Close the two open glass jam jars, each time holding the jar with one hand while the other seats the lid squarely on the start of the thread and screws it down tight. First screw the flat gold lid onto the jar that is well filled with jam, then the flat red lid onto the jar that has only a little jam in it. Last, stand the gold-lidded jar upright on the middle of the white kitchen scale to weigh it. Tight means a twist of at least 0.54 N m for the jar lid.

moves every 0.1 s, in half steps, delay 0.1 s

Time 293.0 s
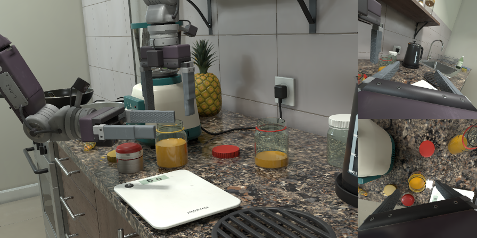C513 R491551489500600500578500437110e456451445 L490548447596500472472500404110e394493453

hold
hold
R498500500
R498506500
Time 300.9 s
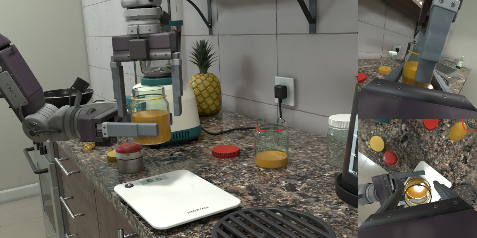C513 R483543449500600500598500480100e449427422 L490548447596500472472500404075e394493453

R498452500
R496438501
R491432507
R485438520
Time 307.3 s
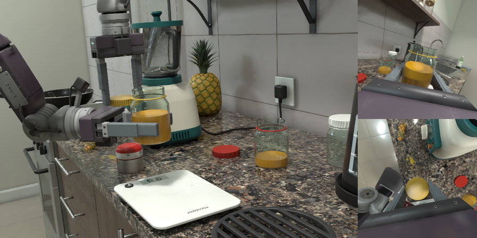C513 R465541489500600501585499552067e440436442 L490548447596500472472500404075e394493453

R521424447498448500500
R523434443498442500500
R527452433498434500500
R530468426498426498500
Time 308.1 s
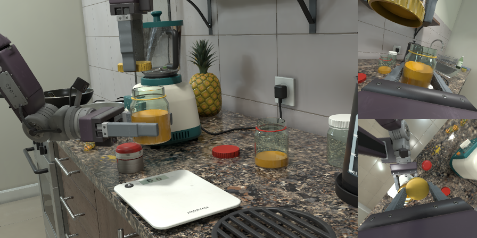C513 R477522462500600501507499600067e439422420 L490548447596500472472500404075e394493453

R523514443496444497500
R514520462498462498500
R505520479500480500500
R499514492500492500500
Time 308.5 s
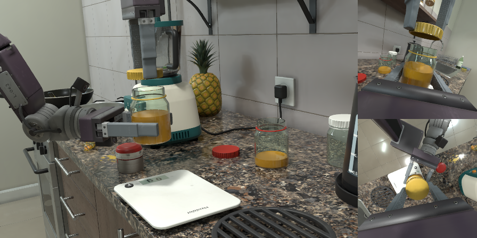C513 R483525450500600500465500594067e441421416 L490548447596500472472500404075e394493453

R498506498
hold
hold
hold
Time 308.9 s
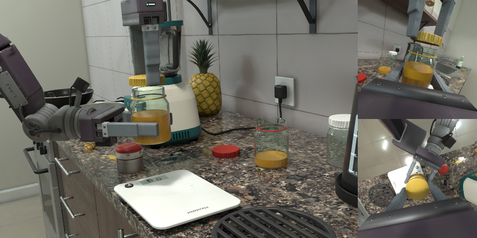C513 R483527449500600500462500592067e442422416 L490548447596500472472500404075e394493453

R496502497
R498506500
R498510500
R498514500
R496516497
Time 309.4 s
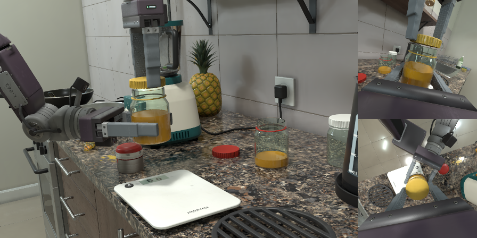C513 R483529449500600500462500593067e443422417 L490548447596500472472500404075e394493453

R496516497
R496512497
R496508499500502500500
R496506499500512498500
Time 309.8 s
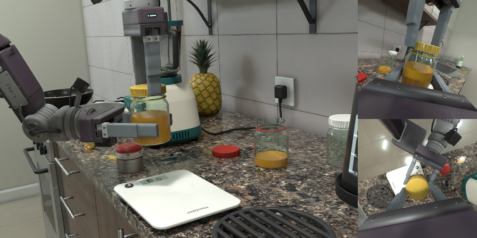C513 R483532449500600500462500593067e444423418 L490548447596501472472500404075e394493453

R496504499500526498500
R496504499500544500500
R496504499502560500500
R496506499502580500500
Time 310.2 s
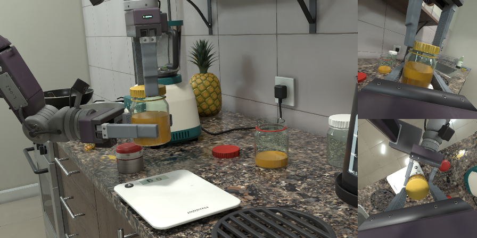C513 R483532449500600500479500598067e444423418 L490548447596500472472500404075e393494453

R496506499500596500500
R496506499500604500500
R496506499502608500500
R496504499502612500500
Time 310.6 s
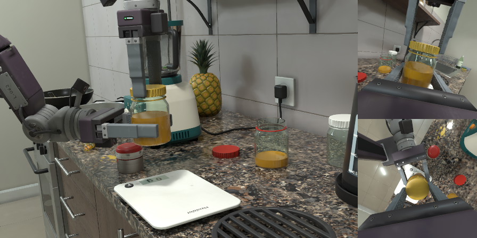C513 R483533449500600500542500591067e444423418 L490548447596501472472500404075e393494453

R496504499500612500500
R496504499500612500500
R496506499502612500500
R496504499502612500500
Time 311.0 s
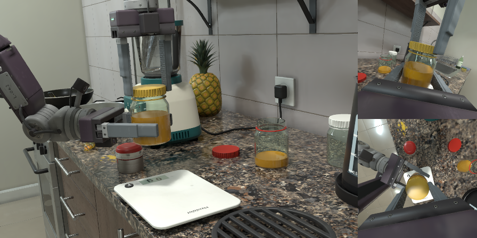C513 R483532449500600500594500533067e444423418 L490548447596500472472500404075e393494453

R496504499502612500500
R496504499500612500500
R496504499500612500500
R496504499502612500500
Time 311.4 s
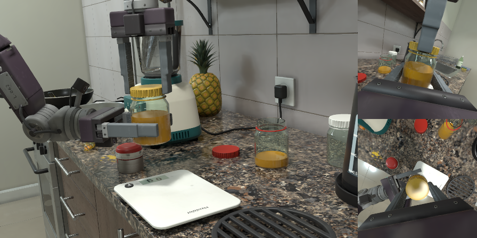C513 R483532449500600500590500455067e444423418 L490548447596500472472500404075e393493453

R496502499502612500500
R496502499502612500500
R496502499500612500500
R496502499500612500500
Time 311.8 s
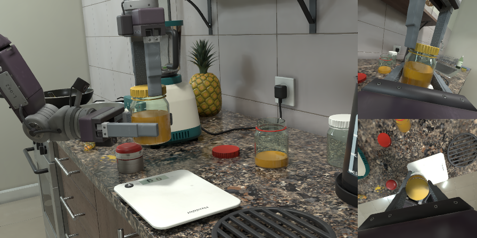C513 R483532449500600500530500405067e444423418 L490548447596500472472500404075e393493453

R496502499502612500500
R496502499502606500500
R496502499502598500500
R496502499500586500500
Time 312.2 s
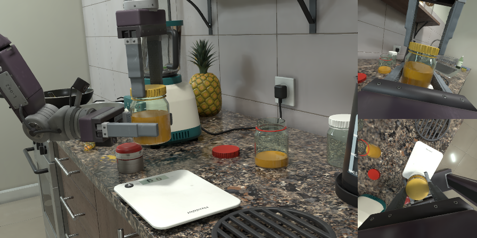C513 R483533449500600500454500411067e444423418 L490548447596500472472500404075e393493453

R496502499500574500500
R496502499502562500500
R496500499502552498500
R496500499502542498500
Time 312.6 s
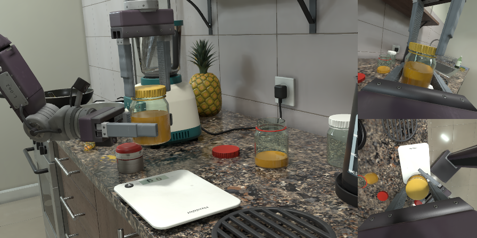C513 R483533449500600500416500446067e444423418 L490548447595501470470500405075e393494453

R496502499500534500500
R498502500500524500500
hold
hold
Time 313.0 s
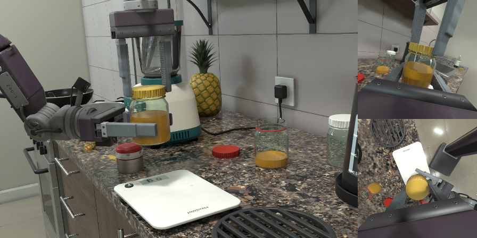C513 R483533449500600499407500464067e444423418 L490548446595501469469500405075e393494454

hold
L498494502500494498535
hold
hold
hold
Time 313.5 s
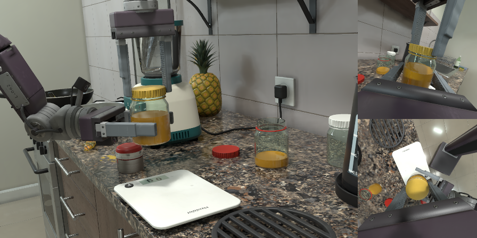C513 R483533449500600500406500466067e445423419 L490547447595499470470500405099e393494454

hold
hold
hold
R496494499
